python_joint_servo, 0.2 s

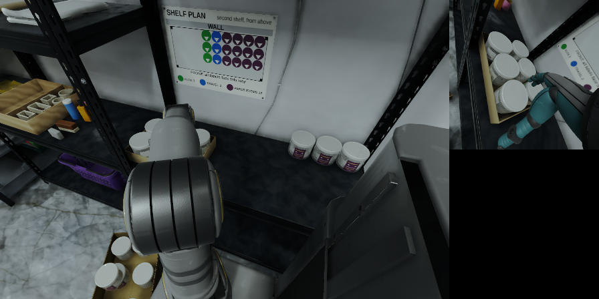R joints 44 -7 -15 123 0 31 -4, 272 -326 691, -5 5 -100, 58 -81 -7, 81, tips 13 -24 96, 18 102 96, 3 102 97. Torso joints 206. Base. Head -69 45. Camera -32 82 1181, 25 -66 -71, -94 -35 0
arm.servo_j([0.763, -0.121, -0.260, 2.142, -0.005, 0.542, -0.078])
arm.gripper.move(0.081)
arm.move_thumb(0.013, -0.024, 0.096)
arm.move_index(0.018, 0.102, 0.096)
arm.move_middle(0.003, 0.102, 0.097)
torso.move(0.206)
base.move(0.000, 0.000, 0.000)
head.move(-1.212, 0.785)

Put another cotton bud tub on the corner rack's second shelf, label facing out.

arm.servo_j([0.637, -0.087, -0.191, 2.222, 0.107, 0.436, -0.189])
arm.move_thumb(0.012, -0.024, 0.096)
arm.move_middle(0.003, 0.103, 0.097)
head.move(-1.210, 0.786)
